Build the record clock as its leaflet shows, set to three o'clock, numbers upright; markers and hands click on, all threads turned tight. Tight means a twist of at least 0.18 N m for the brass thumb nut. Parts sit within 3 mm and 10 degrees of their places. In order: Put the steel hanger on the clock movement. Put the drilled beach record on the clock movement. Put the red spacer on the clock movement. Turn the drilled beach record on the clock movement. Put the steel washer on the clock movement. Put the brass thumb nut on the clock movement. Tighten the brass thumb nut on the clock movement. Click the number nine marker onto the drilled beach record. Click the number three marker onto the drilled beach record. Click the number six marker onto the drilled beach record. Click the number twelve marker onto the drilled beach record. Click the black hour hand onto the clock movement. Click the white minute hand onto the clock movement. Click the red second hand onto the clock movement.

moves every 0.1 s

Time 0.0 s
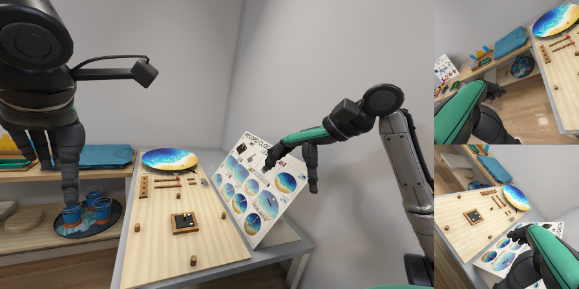C518 R548544343500600501436499576096t515488623i521606624m504606625r487607622l472604602e604565299 L446542312500600500565500424096t515512623i521394624m504394625r487393622l472396602e409516229 E459509

hold
B501503496
B505512484
R499499499 B511523469
B516533455
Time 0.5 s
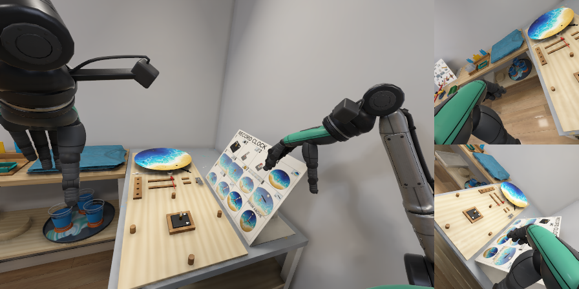C518 R548545343499600501436499576096t515488623i521606624m504606625r487607622l472604602e602565298 L446541312499600500565500424096t515512623i521394624m504394625r487393622l472396602e408516229 E459509

B521541444
B524547436
B526550431
B526551429
B525549432
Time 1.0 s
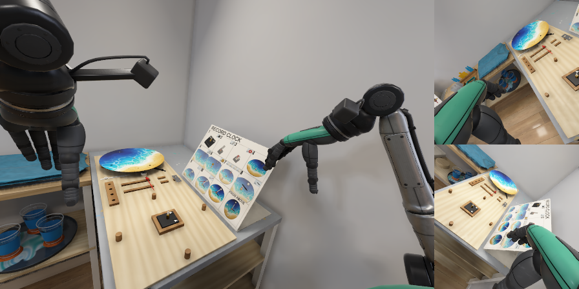C518 R548544343500600501436499576096t515488623i521606624m504606625r487607622l472604602e604565302 L446542312500600500565500424096t515512623i521394624m504394625r487393622l472396602e412516228 E459509

B522544439
B519537449
B514528462
B508517477
B503508489
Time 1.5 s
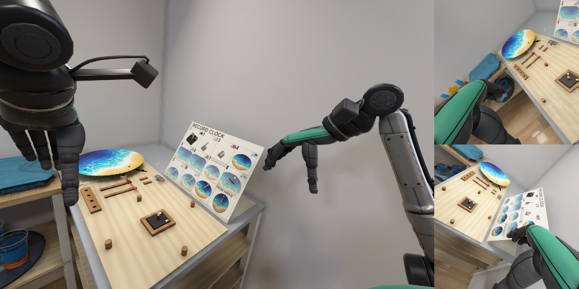C518 R548544343500600501435499576096t515488623i521606624m504606625r487607622l472604602e604565299 L446542312500600500565500424096t515512623i521394624m504394625r487393622l472396602e411516229 E459509

B504509488
B508518476
L497500499 B513529462
B518538450
B523545440
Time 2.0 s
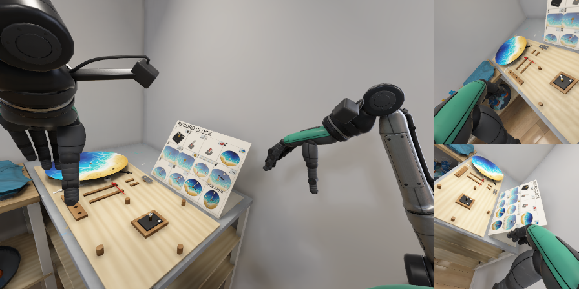C518 R548544343499600501436499576096t515488623i521606624m504606625r487607622l472604602e604565302 L446541312499600500565500424096t515512623i521394624m504394625r487393622l472396602e412516228 E459509

B525549433
B526551430
B526550431
B524546436
B520540445
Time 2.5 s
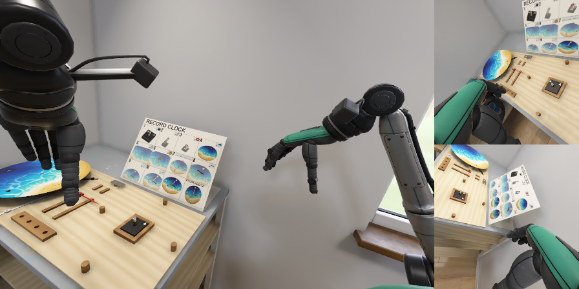C518 R548544343500600501435499576096t515488623i521606624m504606625r487607622l472604602e605565302 L446542312500600500565500424096t515512623i521394624m504394625r487393622l472396602e412516228 E459509

B515532457
B510522471
B505511485
B504507490
B508514482
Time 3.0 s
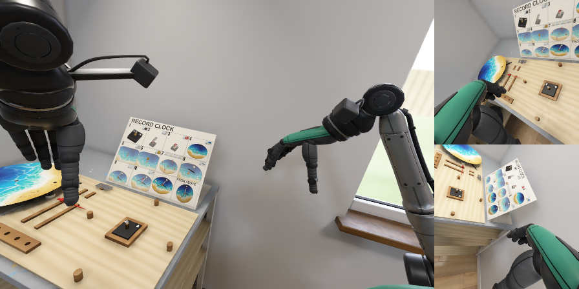C518 R548544343499600501436499576096t515488623i521606624m504606625r487607622l472604602e603565299 L446541312499600500565500424096t515512623i521394624m504394625r487393622l472396602e409516228 E459509

B514525467
B520535453
B525543443
B529548435
B531550430
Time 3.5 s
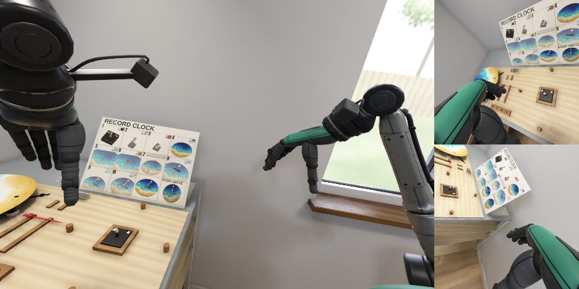C518 R548544343500600501436499576096t515488623i521606624m504606625r487607622l472604602e604565302 L446541312500600500565500424096t515512623i521394624m504394625r487393622l472396602e412516228 E459509

B531550430
B529547434
B525542442
B520535453
B515526466
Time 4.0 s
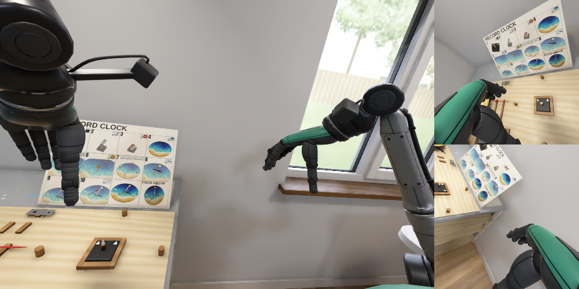C518 R548544343500600501435499576096t515488623i521606624m504606625r487607622l472604602e605565300 L446542312500600500565500424096t515512623i521394624m504394625r487393622l472396602e412516228 E459509

B508514481
B504507490
B506511485
B512521472
B518531458
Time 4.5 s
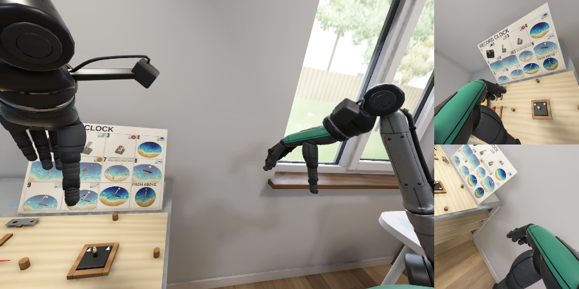C518 R548545343499600501436499577096t515488623i521606624m504606625r487607622l472604602e602565300 L446541312499600500565500424096t515512623i521394624m504394625r487393622l472396602e409516228 E459509

B524540446
B528546437
B530549431
B531550430
B530548432
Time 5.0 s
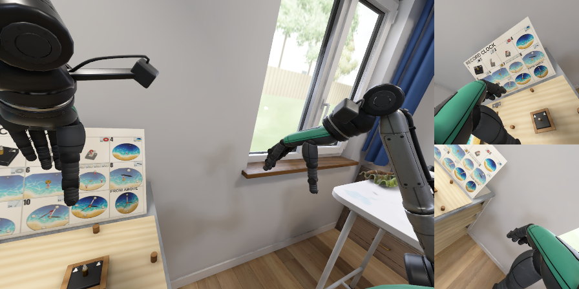C518 R548544343499600501436499576096t515488623i521606624m504606625r487607622l472604602e603565299 L446541312499600500565500424096t515512623i521394624m504394625r487393622l472396602e409516229 E459509

B527544438
B523537448
B517529461
B510518475
B504507490
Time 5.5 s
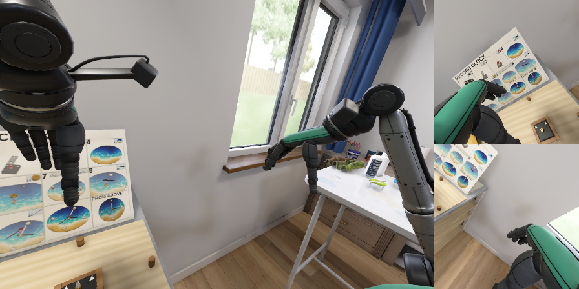C518 R548544343500600501435499576096t515488623i521606624m504606625r487607622l472604602e605565299 L446542312500600500565500424096t515512623i521394624m504394625r487393622l472396602e411516229 E459509

hold
hold
hold
hold
R499500500 L499501500e500506504 B500500500
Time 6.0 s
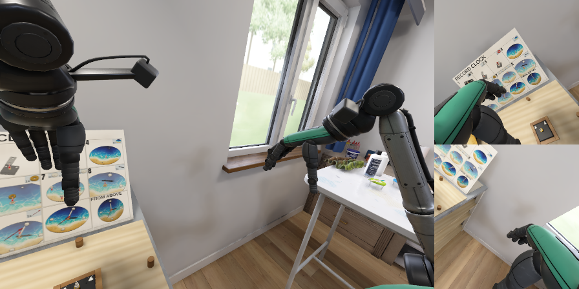C518 R548544343500600501436499576096t515488623i521606624m504606625r487607622l472604602e604565299 L446542312500600500565500424096t515512623i521394624m504394625r487393622l472396602e410516229 E459509

R500507501e491514509 L500507501e497531514
R500515501e484526515 L500516502e496556524
R498518502499500500500e489525511 L499520502499500499500e499565528
R499513501e497515504 L499513500e504552524
R501504498500500500500 L501503497500500501500e504525513
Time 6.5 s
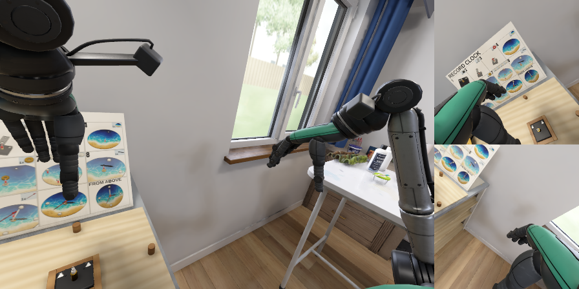C520 R551542340500600500436500577096t515488623i521606624m504606625r487607622l472604602e603566298 L449540309501600499564499424096t515512623i521394624m504394625r487393622l472396602e412532236 E459509

R502498496501500500500
R502498497
hold
hold
E501500
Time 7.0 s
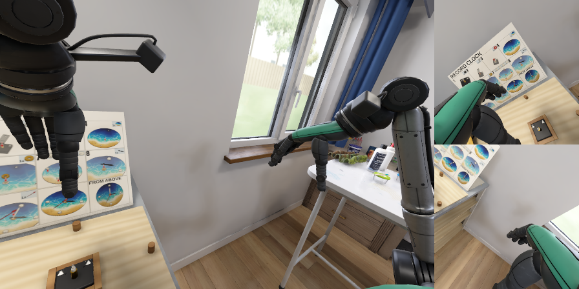C519 R551542339500600501436499577096t515488623i521606624m504606625r487607622l472604602e603566299 L449539308499600499564500423096t515512623i521394624m504394625r487393622l472396602e412533238 E459509

E514505
L501499499 E540515
E573527
E605539
E629547
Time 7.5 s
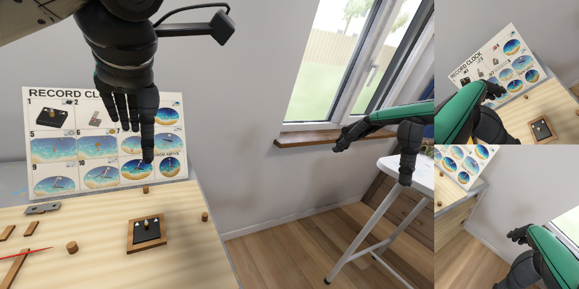C529 R584538317500600501464499593096t515488623i521606624m504606625r487607622l472604602e620562262 L477535320499600500537500407096t515512623i521394624m504394625r487393622l472396602e420529265 E478516

E642552
E642552
E629547
E604538
E570526
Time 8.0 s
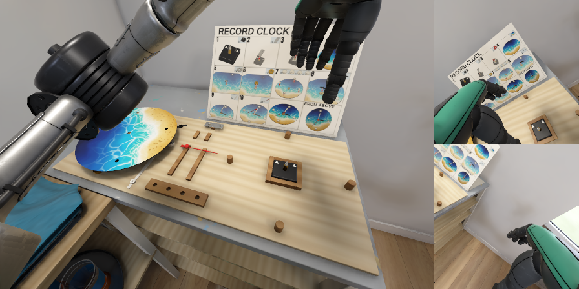C544 R622532246500600501530499595096t515488623i521606624m504606625r487607622l472604602e616557181 L541530315499600500470500405096t515512623i521394624m504394625r487393622l472396602e462523308 E518530

hold
hold
hold
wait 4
Lm500501500
Li498500500m500515500r500508501l500502501
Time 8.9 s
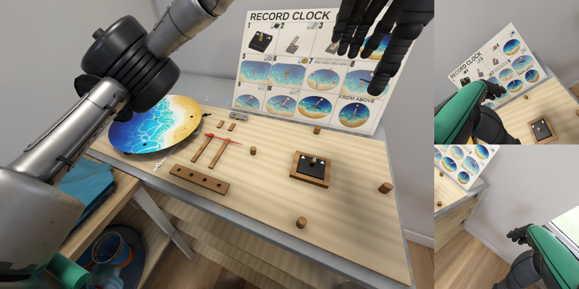C545 R624532236500600501538499592096t515488623i521606624m504606625r487607622l472604602e612556172 L548529312499600500462500407096t515512623i521394624m504394625r487393622l472396602e469523312 E523532

Li496500500m500547485r500538496l502520507
Li495500500m501554465r502562471l505551498
Lm502540454r502552450l507561471
Li498500500m502516466r503524452l505539452
Lr501504474l502513463
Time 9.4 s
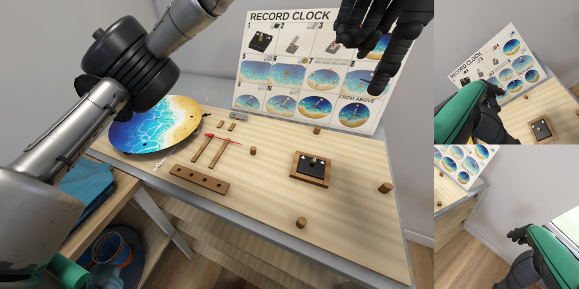C545 R624532236500600501538499592096t515488623i521606624m504606625r487607622l472604602e612556172 L548529312499600500462500407072t515512623i516396624m506455580r490460575l479462577e469523312 E523532

Lm501501495l500499486
Lr500500498l501500498
L497503504t500495501i500505501r500500499l500499497
L492508511t500489502i500511502e482499505
L485514520500501499500t500488501i500512501e470495507
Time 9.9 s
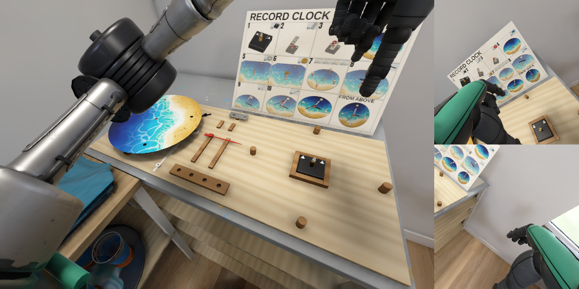C545 R623532236500600501538499592096t515488623i521606624m504606625r487607622l472604602e611556172 L547530313499600500462500407067t515509624i515398625m507456575r490460566l479461561e466523313 E523532

L479519527t500489499i500513495e460493507
L475524532500502500500t500490494i500511490e457499506
L474526535t500489487i501512483e460510505
L474527536t501489484i501510487e464519504
L474526536500501499500t501491488i501510493e466519501
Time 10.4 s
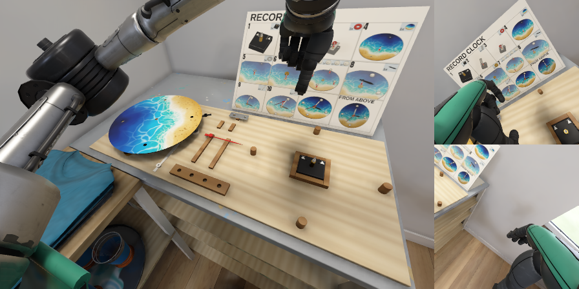C545 R624532236500600501538499592096t515488623i521606624m504606625r487607622l472604602e612556172 L536543330499600500460500408035t516489616i516421611m507456575r490460566l478461560e445526316 E523532

L474526536500502499500t501489494i500503499
L474526535500502500500i500505500
L474528535500501500500t500497499i501506499m500500499r500500499l501500499
L474527535500501500500t499503500i500502500r500499500l501500500
L474527536500502500500t500499500i500501500r500500501
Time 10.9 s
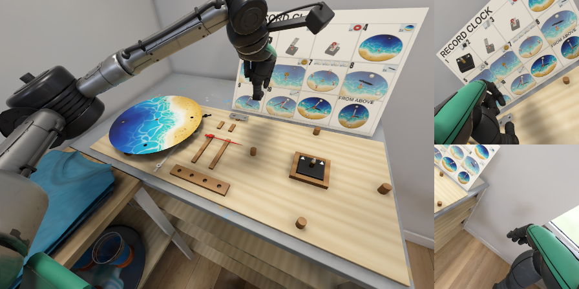C545 R624533236500600501538499592096t515488623i521606624m504606625r487607622l472604602e611557172 L520560351500600500457499410020t517478606i517431607m507456574r490460566l479461559e429535314 E523532

L474526536i500499500r500500501
L474527534501501499500t500495498i501506498m500500499r500500499l500500499
L477527530t500499500i500499500m499500500r500500499l500501500
L481526524500501500500i500498501
L487522517m500500501r500500501l500500501
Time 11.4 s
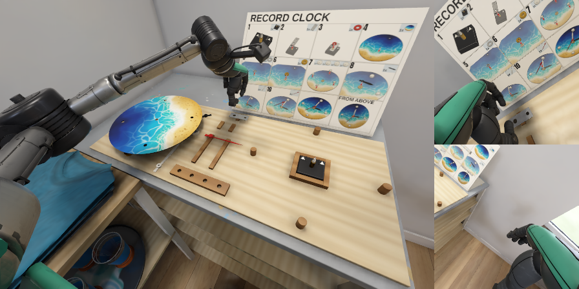C545 R624532236500600501538499592096t515488623i521606624m504606625r487607622l472604602e612556172 L508574368500600499455500411017t517476606i517431607m506456574r490460565l479461559e420542311 E523532

L492519512
L494517508501500500500
L496513504
L499505502
L500501500
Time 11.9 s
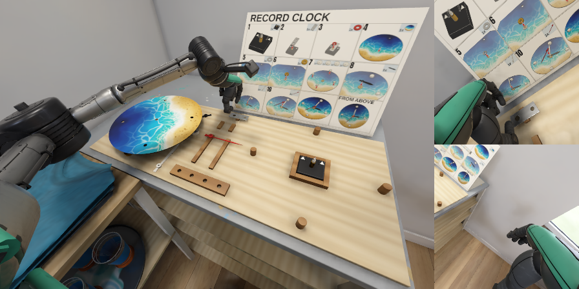C545 R624532236500600501538499592096t515488623i521606624m504606625r487607622l472604602e612556172 L505582373500600500454500411018t517476607i517430608m506456574r490460566l479461560e419545311 E523532

hold
hold
hold
L500507499
L500514498500499500500
L500515498
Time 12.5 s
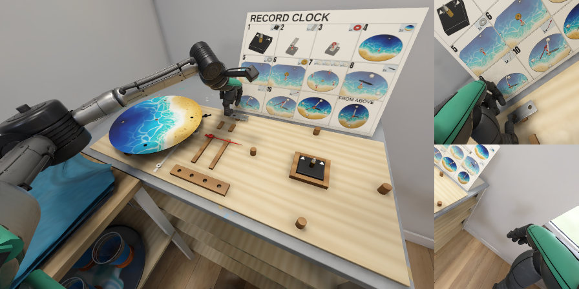C545 R624533236500600501538499592096t515488623i521606624m504606625r487607622l472604602e611556172 L505585372500600500455500411018t517476607i517430608m506456574r490460566l479461560e419546310 E523532

L500513498500499500500
L500512499
L500510500
L500506500
hold
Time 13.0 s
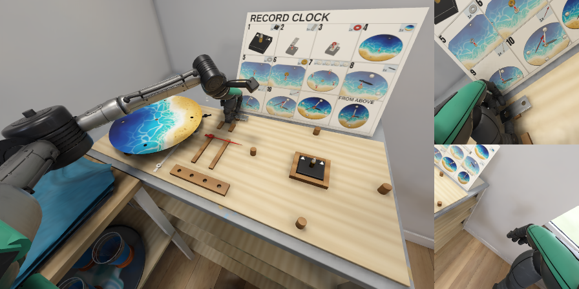C545 R624533236500600501538499592096t515488623i521606624m504606625r487607622l472604602e611556172 L505591372500600500456500410018t517476607i517430608m506456574r490460566l479461560e419548310 E523532

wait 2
Lt501495500i500505500
hold
Li501505500
Li501505500
Lt500499500i501505500
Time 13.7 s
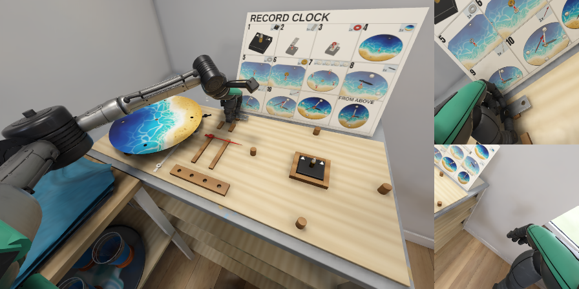C545 R624533236500600501538499592096t515488623i521606624m504606625r487607622l472604602e611556172 L505591372500600500456500410010t518471607i518435608m506456574r490460566l479461560e419548310 E523532

Lt500501499i500502499r500500499l500500499
Lt500498498i500503498m500500498r500500498l500500498
Lt500497498m500500497r500500497l501500497
Lt501493498i501506498m500500497r500500497
Li501507497m500500497r500500497l501500497
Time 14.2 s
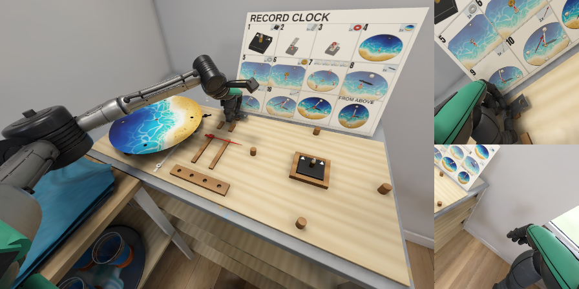C545 R624533236500600501538499592096t515488623i521606624m504606625r487607622l472604602e611556172 L505591372500600500456500410010t518471607i518436608m506456572r490460563l479461557e419548310 E523532

Lt500493497i501508496m500500497r500500497
Lt500492497i502509496m500500497r500500497l500500498
Lt500492496i502510496m500500497r500500497l500499498
L500495500
L500485500t500490496i501511495m500500497r500499498l500499498
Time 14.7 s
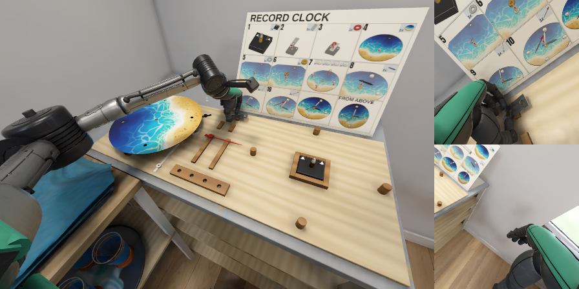C545 R624533236500600501538499592096t515488623i521606624m504606625r487607622l472604602e611556172 L505591372500600500456500410010t518471607i518437609m506456567r490460559l479460554e419548310 E523532

L500475499
L500469499t500490495m500500497r499499498l500499498e501487503
L505469494500495500500e504486504
L512472483500487500500
L520480471500479500500m500499499r500499499l500499499
